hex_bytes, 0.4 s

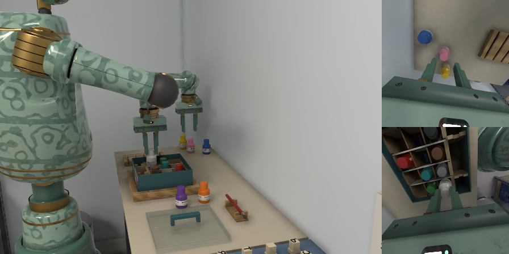R -148 388 1232, 0 100 0, -97 0 -26, 23. L -14 390 1544, 0 100 0, -97 0 -25, 42. Base. Camera 1299, 0 24 97, 100 2 0

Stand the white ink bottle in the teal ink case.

8037FB880800800800D6B8008008008008008009F4800800800
